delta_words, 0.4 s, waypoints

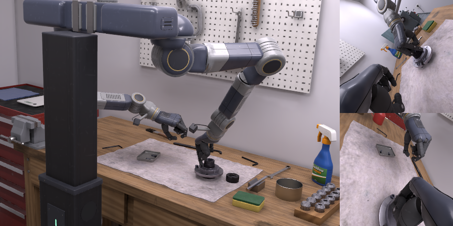R 148 615 1590, -1 100 0, -37 0 93, 0, tips 21 43 81, 18 41 122, 6 43 74, -10 40 66, -22 39 60. L 69 575 1743, 49 86 13, -81 40 43, 9, tips 18 -30 106, 18 -64 108, 6 -44 74, -10 -40 66, -21 -39 60. Base. Camera 677, 1 26 97, 100 -4 0

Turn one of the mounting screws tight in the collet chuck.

R right 2 down 6 near 1 cw 24t500501499i496520505m500500500r500500500l500500501 L down 1 away 1 tipaway 0 close 1t500499500i500500500m500501499r500500499l500500500 B500500500
